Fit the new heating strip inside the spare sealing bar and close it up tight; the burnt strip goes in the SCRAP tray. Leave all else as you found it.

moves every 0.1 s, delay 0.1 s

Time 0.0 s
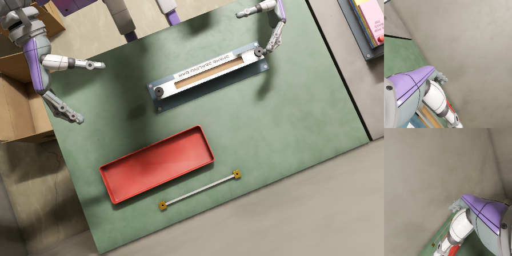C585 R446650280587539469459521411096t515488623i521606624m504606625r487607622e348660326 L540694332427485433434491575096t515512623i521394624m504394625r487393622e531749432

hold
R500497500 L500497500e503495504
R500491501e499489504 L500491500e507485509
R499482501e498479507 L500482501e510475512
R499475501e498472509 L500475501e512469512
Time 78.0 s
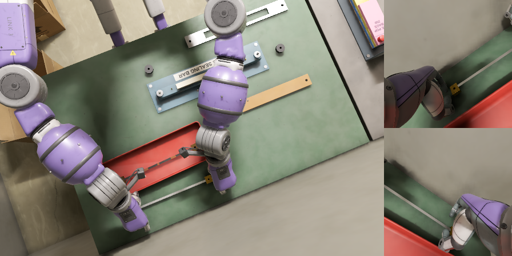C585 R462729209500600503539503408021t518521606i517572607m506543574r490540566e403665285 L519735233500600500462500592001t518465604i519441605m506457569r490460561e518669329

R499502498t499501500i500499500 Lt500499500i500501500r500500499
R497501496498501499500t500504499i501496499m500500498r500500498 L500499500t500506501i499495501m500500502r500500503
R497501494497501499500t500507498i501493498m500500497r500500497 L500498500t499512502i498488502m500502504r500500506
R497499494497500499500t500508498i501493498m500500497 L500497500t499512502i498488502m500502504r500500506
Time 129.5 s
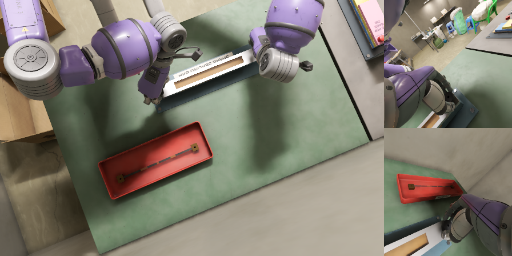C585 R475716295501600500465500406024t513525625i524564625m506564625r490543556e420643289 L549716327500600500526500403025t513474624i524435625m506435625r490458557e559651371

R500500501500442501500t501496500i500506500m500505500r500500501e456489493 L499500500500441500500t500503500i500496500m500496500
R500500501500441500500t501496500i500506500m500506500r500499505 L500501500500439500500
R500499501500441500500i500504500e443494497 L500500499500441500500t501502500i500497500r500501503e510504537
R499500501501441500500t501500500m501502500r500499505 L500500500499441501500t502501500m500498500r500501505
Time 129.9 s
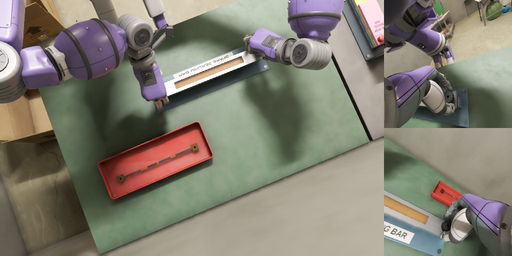C585 R475716295500600500546500411034t515521625i524570625m506570625r490542560e400640287 L549716327501600501589500455031t513477624i524431625m506431625r490458557e563654382

R500500500501442500500m501501500r500499505e449497504 L500499500499441501500r500502506e507503550
R500500500500449500500i499500500 L500499500499448501500i500499500r500501506
R500500499500457500500t500501500r500499503e482486507 L500499499500457500500
R500500499501462500500e496478508 L500500499500462500500r500500503
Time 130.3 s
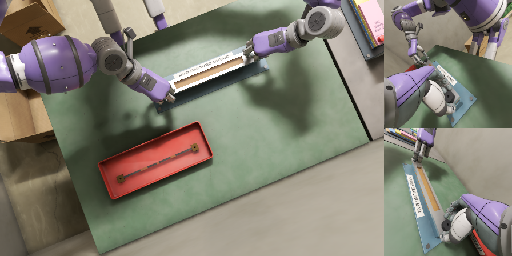C585 R475716296499600499594501465034t515522625i524571625m507571625r490541565e385637289 L549716326500600501596500526032t514477624i524429625m506430625r490460565e565655400

R501499499501466499500 L500500499499466500500
R501499498500472499500r500500501e500497501 L500500500499471500500
R501500498500474499500e492522494 L500500500499474500500
R501500500500474500500e489539490 L500500500500474501500
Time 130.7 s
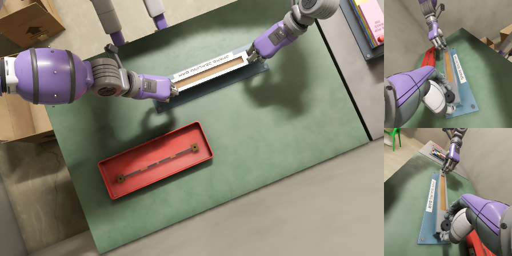C585 R475716295500600499600500508033t515522625i523571625m507571625r490540566e385635290 L549716326500600500576500565033t514477624i524429625m506430625r490460566e564657412

R500500501500470500500e491547490 L500500500500471501500m500499501
R500500500500464500500e499552491 L500500500500465500500
R499501500501457500500 L500501501500458500500
R499500500500455500500 L500500500500456500500
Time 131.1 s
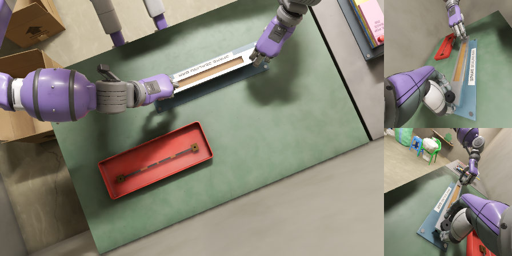C585 R475716295500600500588500547033t515522625i523571625m507571625r490540566e383651286 L549716326500600500543500590033t514477624i524429625m506429626r490460566e563659419

R500500501500454500500 L501500500500455500500
R500500501500455500500 L501500500500455500500
R500501500500453500500 L501499499500453500500
R500501500499451500500e546502501 L500499499500450500500
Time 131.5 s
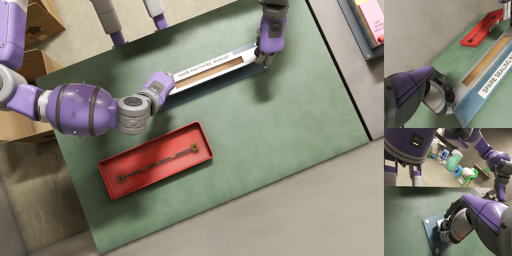C585 R475716296500600500534500594033t515522625i523571625m507571625r490540566e399661284 L549716326500600501473499596033t514477624i524429625m506428626r490460566e562660422

R500500500499448500500e548495504 L501500499500447500500e509487463
R500500499499444501500t500502500i500499500m500499500e549491508 L501500500500443499500t501500500i500501500m500502500
R500500499499442501500t500506500i500495500m500494500 L502499500500442499500t501494500i500506500m500506500
R500500499499442501500m500490500e541492511 L501500500500442499500t500490500i500510500e501484434
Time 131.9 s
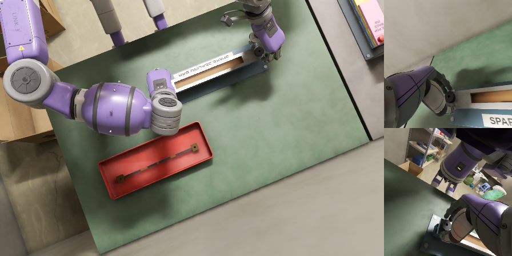C585 R475716296501600501458499591030t515524625i523569625m507569625r490540566e418660287 L549716326499600500413499549031t515476624i524431625m506431626r490460566e565655404

R499500499499458501500t500506500i500495500m500495500e527488509 L500500500501457499500t500496500i500505500m500506500
R499500499498481501500t500500499i500495500m500495500 L500499500501480499500t500502500i500505500m500506500
R500500499498495500500t500502499i500499500m500499500 Lt502495499i500501499m500502499
Rt501508498i500497499m500495498r500500499 Lt503488497i499504499m500503498r500500497
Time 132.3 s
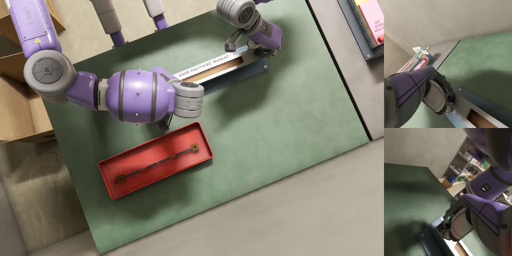C585 R475716296500600500427500569023t515526624i524565626m507563626r490540566e425657289 L549716326500600499401500513023t514475624i524437626m506437626r490460566e564651391

Rt501515496i499495498m499494497r500500497 Lt503482495i499505498m500504497
R500500499500501500500i499494498 Lt502484496i499506498m500505498r500500497
R500500499500517500500i499494498m500493497r500500497 L501500499500516500500t502484496i499508498m500506498r500500497
R500501500500539500500t501510498i499495499m500494498r500500497e476504492 L501500499500539500500r500500497
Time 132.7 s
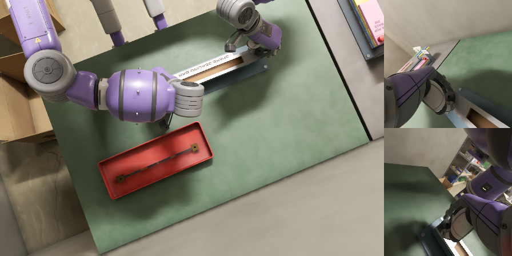C585 R475716296500600500433500574020t515529624i524565625m506563625r490540563e424657289 L549716326500600500402500520020t514472624i524437625m506438624r490460562e565652393

R500500500499554500500t502511498i499494499 L501499499500555500500
R500500500500559500500t502513497m500493498r500500497e455502489 L501500499500560500500m500505498r500499497
R500500500500558500500t503516496i499493498m500492497r500501497 L500500499500557500500
R500501499501553499500e453497495 L500500500499553500500
